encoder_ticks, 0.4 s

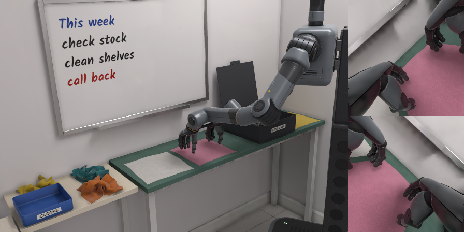R joints 26 1 -65 70 -15 -79 93, 505 74 41, 1 -1 -100, 94 -33 1, 48, tips 17 15 124, 26 79 125, 6 79 124, -16 80 121. L joints 16 38 -34 85 50 -42 -14, 585 221 41, 3 -2 -100, -80 60 -3, 49, tips 17 -15 123, 27 -79 125, 6 -80 124, -16 -80 121. Torso joints 759. Base. Camera -99 1710 740, 44 -85 -30, -90 -44 -5
2341,2056,1313,2843,1881,1146,3101,48,17,15,124,26,79,125,6,79,124,-16,80,121,2232,2480,1666,3021,2616,1568,1888,49,17,-15,123,27,-79,125,6,-80,124,-16,-80,121,759,0,0,2048

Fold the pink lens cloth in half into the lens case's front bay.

2343,2052,1311,2825,1881,1161,3107,49,17,13,124,26,79,125,6,79,124,-16,80,121,2233,2475,1663,3008,2617,1577,1881,49,17,-14,123,26,-80,125,6,-80,124,-16,-80,121,759,0,0,2048
